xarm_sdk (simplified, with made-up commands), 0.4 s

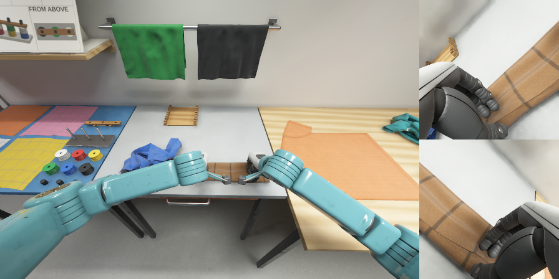R 501 -150 791, 2 0 -100, 100 -1 2, 20, tips 15 29 124, 21 64 125, 4 64 125. L 503 26 791, 2 0 -100, -100 1 -2, 20, tips 15 -30 125, 21 -64 125, 4 -65 125. Base. Head 0 45. Camera 180 0 1290, 71 0 -71, 0 -100 0
right.set_servo_cartesian([500.7, -150.0, 791.4, 179.1, -0.1, 89.5])
right.set_gripper_position(175)
right.move_thumb(15.1, 29.1, 124.5)
right.move_index(21.0, 63.9, 125.3)
right.move_middle(4.2, 63.9, 124.8)
left.set_servo_cartesian([503.0, 25.7, 791.2, -178.9, -0.3, -90.6])
left.set_gripper_position(174)
left.move_thumb(15.4, -29.6, 124.6)
left.move_index(21.1, -63.9, 125.1)
left.move_middle(4.2, -64.6, 125.0)
base.move(0.0, 0.0, 0.0)
head.move(0.1, 45.0)

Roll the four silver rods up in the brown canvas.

right.set_servo_cartesian([516.2, -150.0, 790.8, 179.1, -0.1, 89.6])
right.set_gripper_position(180)
right.move_thumb(15.0, 29.2, 124.4)
right.move_index(20.9, 63.8, 124.9)
right.move_middle(4.2, 64.1, 125.0)
left.set_servo_cartesian([517.8, 25.6, 790.1, -179.0, -0.3, -90.6])
left.set_gripper_position(178)
left.move_thumb(15.6, -29.7, 124.6)
left.move_index(21.9, -64.7, 125.5)
left.move_middle(4.2, -64.8, 125.1)
base.move(0.1, 0.0, 0.0)
head.move(0.1, 44.9)
